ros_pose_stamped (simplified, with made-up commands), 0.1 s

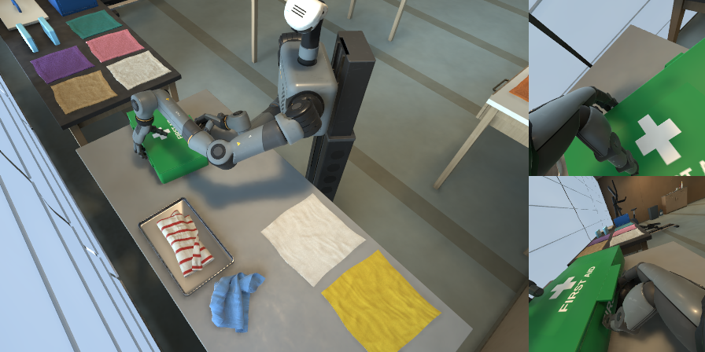R 486 -59 45, 79 30 -54, 34 -94 -3, 43, tips 17 17 124, 26 76 125, 6 76 125, -15 76 121. L 650 41 89, -38 -20 -91, -81 -41 42, 96, tips 17 13 122, 28 -99 125, 6 -106 125, -18 -107 121. Base. Camera 293 1003 1106, -7 -60 -80, -100 7 3
right_pose: {position: {x: 0.4857, y: -0.0586, z: 0.0449}, orientation: {x: -0.865, y: -0.147, z: -0.470, w: 0.095}}
right_gripper: {position: 0.0426}
right_thumb: {thumb_x: 0.0166, thumb_y: 0.0169, thumb_z: 0.1235}
right_index: {index_x: 0.0262, index_y: 0.0759, index_z: 0.1246}
right_middle: {middle_x: 0.0056, middle_y: 0.0762, middle_z: 0.1246}
right_ring: {ring_x: -0.0152, ring_y: 0.0763, ring_z: 0.1213}
left_pose: {position: {x: 0.6498, y: 0.0409, z: 0.0893}, orientation: {x: 0.831, y: -0.512, z: -0.112, w: 0.186}}
left_gripper: {position: 0.0960}
left_thumb: {thumb_x: 0.0172, thumb_y: 0.0130, thumb_z: 0.1216}
left_index: {index_x: 0.0284, index_y: -0.0994, index_z: 0.1251}
left_middle: {middle_x: 0.0056, middle_y: -0.1058, middle_z: 0.1245}
left_ring: {ring_x: -0.0180, ring_y: -0.1067, ring_z: 0.1212}
base: {forward: 0.0000, left: 0.0000, turn_left: 0.000}

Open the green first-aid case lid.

right_pose: {position: {x: 0.4863, y: -0.0595, z: 0.0457}, orientation: {x: -0.866, y: -0.141, z: -0.469, w: 0.097}}
right_gripper: {position: 0.0756}
right_thumb: {thumb_x: 0.0196, thumb_y: -0.0061, thumb_z: 0.1225}
right_index: {index_x: 0.0272, index_y: 0.0919, index_z: 0.1246}
right_middle: {middle_x: 0.0056, middle_y: 0.0922, middle_z: 0.1247}
right_ring: {ring_x: -0.0162, ring_y: 0.0913, ring_z: 0.1213}
left_pose: {position: {x: 0.6487, y: 0.0395, z: 0.0897}, orientation: {x: 0.830, y: -0.513, z: -0.112, w: 0.188}}
left_gripper: {position: 0.0954}
left_thumb: {thumb_x: 0.0170, thumb_y: 0.0131, thumb_z: 0.1216}
left_index: {index_x: 0.0274, index_y: -0.0923, index_z: 0.1261}
left_middle: {middle_x: 0.0056, middle_y: -0.1067, middle_z: 0.1243}
left_ring: {ring_x: -0.0177, ring_y: -0.1064, ring_z: 0.1215}
